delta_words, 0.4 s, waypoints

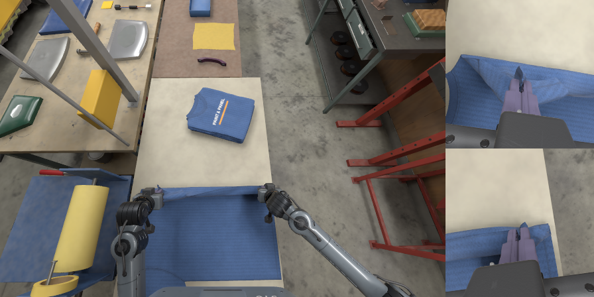R 193 819 116, -1 92 39, 100 0 1, 4. L -265 737 86, -1 92 39, 100 0 1, 4. Base. Head 0 69. Camera 901, 0 93 36, 100 0 0

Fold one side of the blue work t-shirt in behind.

R left 1 down 8 near 27 tipaway 5 close 4 L down 20 near 62 tipaway 5 close 4 B500500500
